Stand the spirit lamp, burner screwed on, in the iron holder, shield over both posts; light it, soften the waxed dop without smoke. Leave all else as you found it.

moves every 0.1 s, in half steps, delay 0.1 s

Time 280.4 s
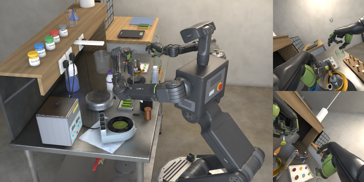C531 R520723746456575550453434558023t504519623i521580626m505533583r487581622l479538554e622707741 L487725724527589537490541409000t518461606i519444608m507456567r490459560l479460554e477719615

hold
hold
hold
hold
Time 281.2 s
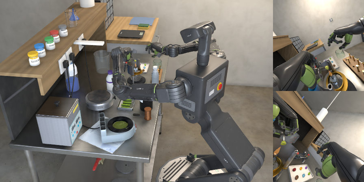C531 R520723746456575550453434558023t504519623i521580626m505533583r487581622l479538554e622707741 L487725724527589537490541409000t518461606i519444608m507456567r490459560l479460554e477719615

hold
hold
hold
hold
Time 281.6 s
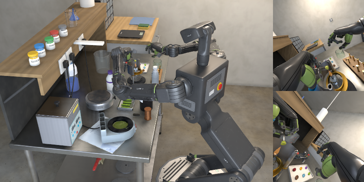C531 R520723746456575550453434558023t504519623i521580626m505533583r487581622l479538554e622707741 L487725724527589537490541409000t518461606i519444608m507456567r490459560l479460554e477719615

hold
hold
hold
hold
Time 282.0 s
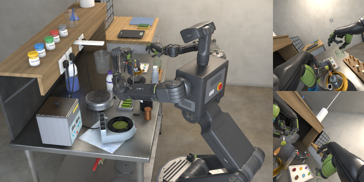C531 R520723746456575550453434558023t504519623i521580626m505533583r487581622l479538554e622707741 L487725724527589537490541409000t518461606i519444608m507456567r490459560l479460554e477719615

hold
hold
hold
hold
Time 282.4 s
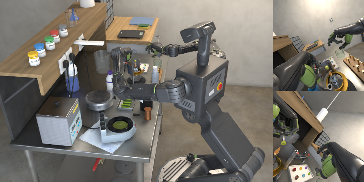C531 R520723746456575550453434558023t504519623i521580626m505533583r487581622l479538554e622707741 L487725724527589537490541409000t518461606i519444608m507456567r490459560l479460554e477719615

hold
hold
hold
hold
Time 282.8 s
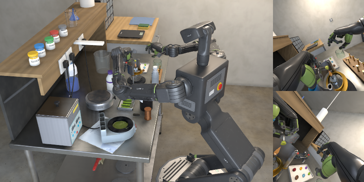C531 R520723746456575550453434558023t504519623i521580626m505533583r487581622l479538554e622707741 L487725724527589537490541409000t518461606i519444608m507456567r490459560l479460554e477719615

hold
hold
hold
hold
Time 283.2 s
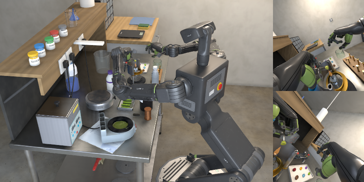C531 R520723746456575550453434558023t504519623i521580626m505533583r487581622l479538554e622707741 L487725724527589537490541409000t518461606i519444608m507456567r490459560l479460554e477719615

hold
hold
hold
hold
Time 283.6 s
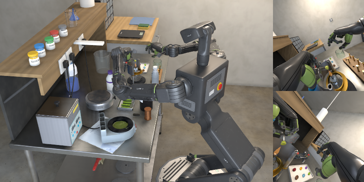C531 R520723746456575550453434558023t504519623i521580626m505533583r487581622l479538554e622707741 L487725724527589537490541409000t518461606i519444608m507456567r490459560l479460554e477719615

hold
hold
hold
hold
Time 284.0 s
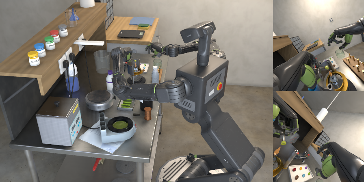C531 R520723746456575550453434558023t504519623i521580626m505533583r487581622l479538554e622707741 L487725724527589537490541409000t518461606i519444608m507456567r490459560l479460554e477719615

hold
hold
hold
hold
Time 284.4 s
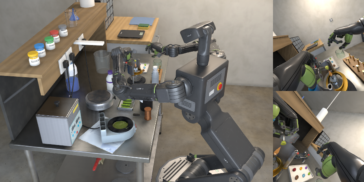C531 R520723746456575550453434558023t504519623i521580626m505533583r487581622l479538554e622707741 L487725724527589537490541409000t518461606i519444608m507456567r490459560l479460554e477719615

hold
hold
hold
hold
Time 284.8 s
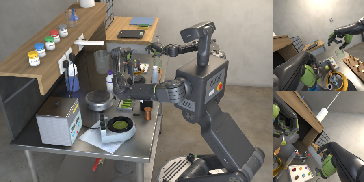C531 R520723746456575550453434558023t504519623i521580626m505533583r487581622l479538554e622707741 L487725724527589537490541409000t518461606i519444608m507456567r490459560l479460554e477719615

hold
hold
hold
hold
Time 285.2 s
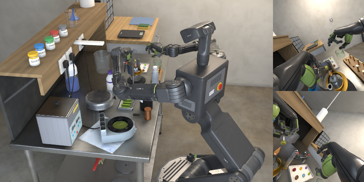C531 R520723746456575550453434558023t504519623i521580626m505533583r487581622l479538554e622707741 L487725724527589537490541409000t518461606i519444608m507456567r490459560l479460554e477719615

L476478502
L451462507
L435458510
L435468510
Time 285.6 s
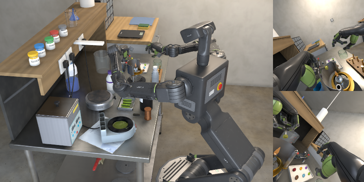C531 R520723746456575550453434558023t504519623i521580626m505533583r487581622l479538554e622707741 L481720726527589537490541409000t518461606i519444608m507456567r490459560l479460554e477716617

L458482505t500497498i500503499
L485492499
L499496497m500500499r499499499l500500499
Lt500498499i500502499
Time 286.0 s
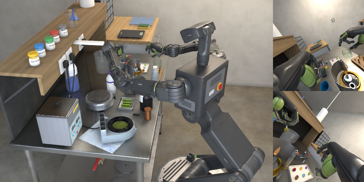C531 R520723746456575550453434558023t504519623i521580626m505533583r487581622l479538554e622707741 L473717727527589537490541409000t518461606i518444609m507456567r490459560l479460554e479711621

R503496497500498500500 L503498491499500502500m500500501l501500500
R523484495496490494500 L514502458495500515500r500501501l500500501
R543470491490482486500 L525508420489502528500
R553462486489476484500 L528510398485504533500e460500411
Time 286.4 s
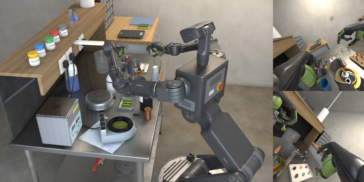C531 R523721746456577546448437557023t504519623i521580626m505533583r487581622l479538554e625706741 L474718722520592534487537408000t518461606i518444609m507456568r490459560l478460554e477712618

R554462484488474485500 L523514394483506532500t501497498e467490417
R553464486488476485500 L510518396483508530500i501503498m500500499
R553464486489476484500 L498522398482512528500t501496498r500499499l501500499
R551464486489476484500 L485526402483516526500i501504498m500499498r500499498l501499498
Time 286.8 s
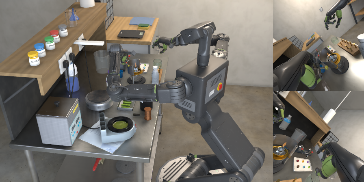C531 R535714742459586531432448552023t504519623i521580626m505533583r487581622l479538554e642700738 L477722699499597524476523406000t518461606i519444609m507456567r490459560l478460555e469711599

R547466486488476485500 L476530403486518523500t501495497i501504497m500499498r500499498
R528478491492484491500 L471534404488522517500m500500497r500499498l500499498
R511490493 L473536404489526513500m500500498r500499498
R501498498499500497500 L476538403489530509500m500499498r500499498
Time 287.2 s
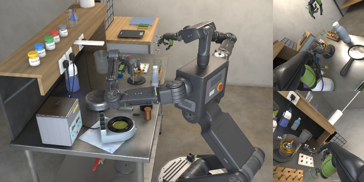C531 R543709740462590520421457544023t504519623i521580626m505533583r487581622l479538554e652698734 L472728679486598515460509409000t518461605i519444608m507456564r490457558l478458552e467713584

L478536402489532507500
L482534403491534503500e508504431
R501498496 L485534402490534499500e510498432
L485534402491534497500e513500437
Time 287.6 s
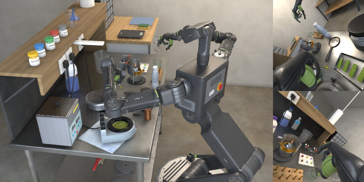C531 R543709740463591520421458545023t504519623i521580626m505533583r487581622l479538554e652697734 L467737658485598512439501421000t518461605i519444608m507455563r490457556l478458552e468715568

L480534403489534496500e513502448
L476534403489534494500e515506456
L473534404490534492500e513504462
L468534407490534492500e510500470
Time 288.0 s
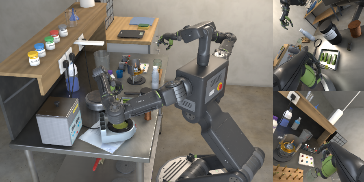C531 R543709740463591520421458545023t504519623i521580626m505533583r487581622l479538554e652697734 L463744637491599508422498438000t518461605i519444608m507455563r490457556l478458551e471715556

L464534408490534492500
L461534409490532492500
L462536413490530492500
L472542440493522496500
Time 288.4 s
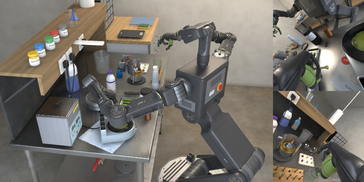C531 R543709740463591520421458545023t504519623i521580626m505533583r487581622l479538554e652697734 L455752617498600503409499459000t518461605i519444608m507455563r490457556l478458551e473715550

L485546470494512498500
L493530489t500497498i500504498
L499510497t500498499i500503499m500501501r500501501
L502498501500500500500i500502499m500501503r500501502l501501502
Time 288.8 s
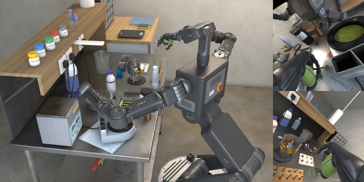C531 R543709740463591520421458545023t504519623i521580626m505533583r487581622l479538554e652697734 L452760611500600500406500466000t518461605i519444608m507455563r490457557l478458552e474717550

Lm500501503r500501503
Lm500500503
L501498498
hold
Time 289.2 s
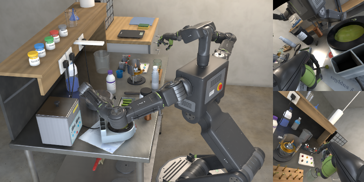C531 R543709740463591520421458545023t504519623i521580626m505533583r487581622l479538554e652697734 L452760611500600500406500466000t518461606i519444608m507456567r490458559l479459554e474717550

Lm500500501r500500501l500500501
R501498498
hold
hold
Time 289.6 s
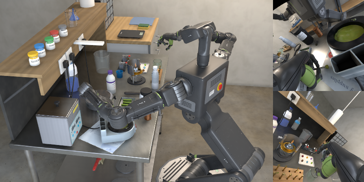C531 R543709739463591520421458545023t504519623i521580626m505533583r487581622l479538554e652697734 L452760611500600500406500466000t518461606i519444608m507456568r490458560l478459554e474717550

hold
L502500501
L502504501
L502508501
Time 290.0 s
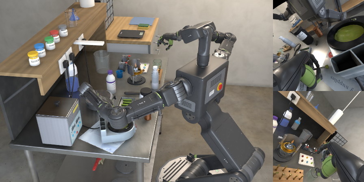C531 R543709739463591520421458545023t504519623i521580626m505533583r487581622l479538554e652697734 L452760611500600500406500466000t518461606i519444608m507456568r490458560l478459554e474717550

L500510500
L501510498
L501508498
L503508499
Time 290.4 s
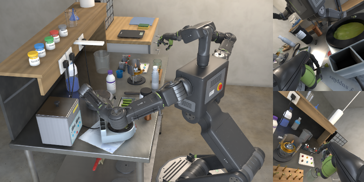C531 R543709739463591520421458545023t504519623i521580626m505533583r487581622l479538554e652697734 L452763611500600500406500466000t518461606i519444608m507456568r490458560l478459554e474718550

L502510501
L502510501
L501508498
L501508498
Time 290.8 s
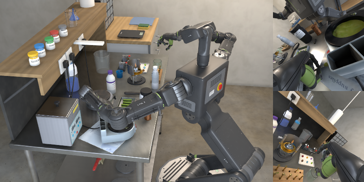C531 R543709739463591520421458545023t504519623i521580626m505533583r487581622l479538554e652697734 L452765611500600500406500466000t518461606i519444608m507456568r490458560l478459554e474719550

L501508498
L502510501
L500510500
L501496498
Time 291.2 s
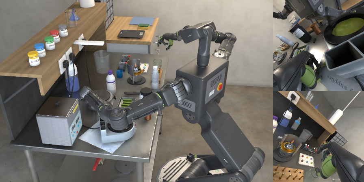C531 R543709739463591520421458545023t504519623i521580626m505533583r487581622l479538554e652697734 L452766611500600500406500466000t518461605i519444607m507456568r490458560l478459554e474719550

L501496498
hold
hold
hold
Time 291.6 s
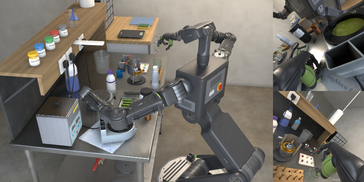C531 R543709739463591520421458545023t504519623i521580626m505533583r487581622l479538554e652697734 L452766611500600500406500466000t518461605i519444608m507456568r490458560l478459554e474719550

hold
Lt500499500i500501500
Lt500500499i500501500
Lt500502500i500498500
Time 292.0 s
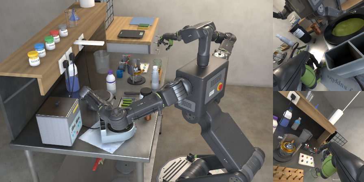C531 R543709739463591520421458545023t504519623i521580626m505533583r487581622l479538554e652697734 L452766611500600500406500466000t518461605i519444608m507456568r490458560l478459554e474719550

Lt500505501i500495500
Lt500507502i499492500m500500502r500501501l500501501
Lt500506501i499495500m500501504r500500502l500501503
Lm500501505r500500502l500501504
